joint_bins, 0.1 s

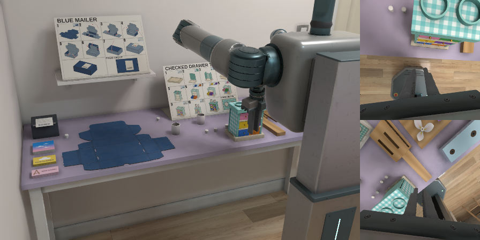R joints 77 41 -73 110 -86 100 118, 528 -182 212, -17 8 -98, -74 -67 8, 14. L joints 97 9 -121 136 -119 67 -32, 374 6 102, 15 -9 -99, 24 -96 12, 23. Torso joints 763. Base. Camera -884 783 762, 87 -30 -39, -32 -95 1

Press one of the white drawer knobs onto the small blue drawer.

128 118 127 124 132 130 110 28 128 142 125 117 143 111 108 46 129 128 128 128
